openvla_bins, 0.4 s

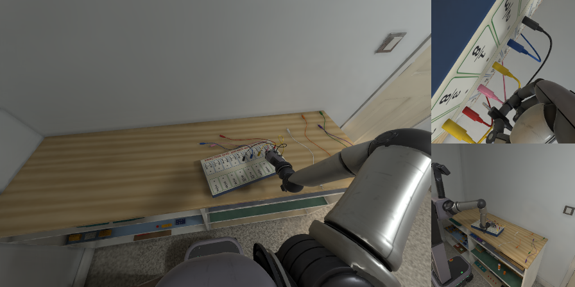R 289 45 699, 52 -38 77, -83 -44 34, 1, tips 14 29 90, 16 47 91, 5 38 53, -8 36 47. Base. Head -8 52. Camera 674, 0 -61 -79

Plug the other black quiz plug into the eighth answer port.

128 131 130 134 131 126 0 128 128 128 128 128 128 128 128 128 128 128 128 128 128 128 128 128
